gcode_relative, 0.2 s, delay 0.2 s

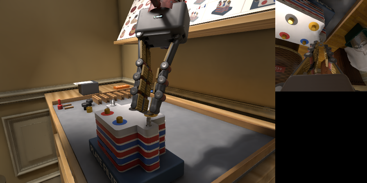R 472 -67 170, -39 -31 -87, 63 -78 0, 14. Camera 350 -313 252, 38 90 -23, 92 -39 -4

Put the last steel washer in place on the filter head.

G91 G1 X-0.5 Y-0.4 Z-2.8 A0.0 B0.0 C0.0 S12.3
